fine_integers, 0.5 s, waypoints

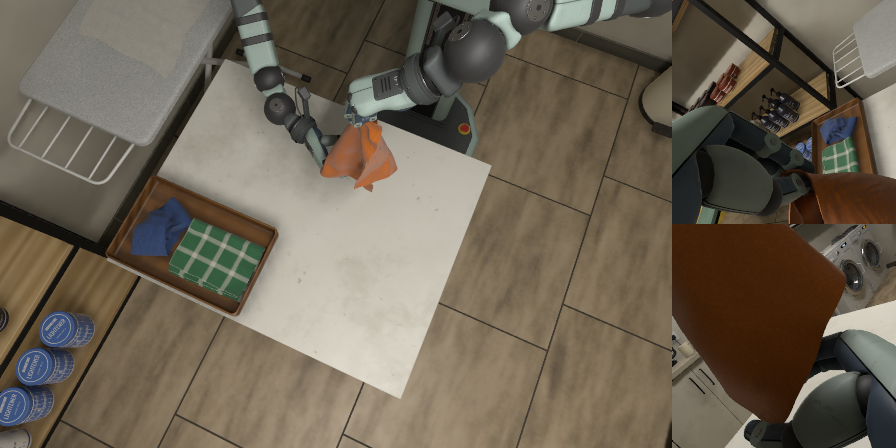R 500 -52 147, -33 94 -8, 94 33 -1, 32, tips 13 17 104, 20 62 105, 5 62 105, -8 34 55. L 559 -30 438, 8 -16 -98, -48 86 -18, 0, tips 14 -34 104, 22 -40 105, 5 -40 107, -8 -36 47. Base. Camera 885 79 1065, -24 -11 -96, -41 91 -1
50004,-5199,14652,-10139,-14136,-9207,3223,1263,1703,10419,1997,6170,10540,502,6204,10478,-818,3391,5543,55907,-3019,43753,-7745,29917,-2693,0,1353,-3364,10437,2237,-4011,10490,515,-3994,10664,-827,-3592,4670,0,0,0

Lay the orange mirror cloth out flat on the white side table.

50008,-5178,14634,-10139,-14136,-9206,1695,1274,2357,10420,1998,5191,10544,500,5442,10479,-817,3391,5554,55915,-3028,43757,-7740,29919,-2693,0,1491,-5436,9531,1686,-3021,10031,363,-2815,9908,-825,-3576,4697,2,-1,1
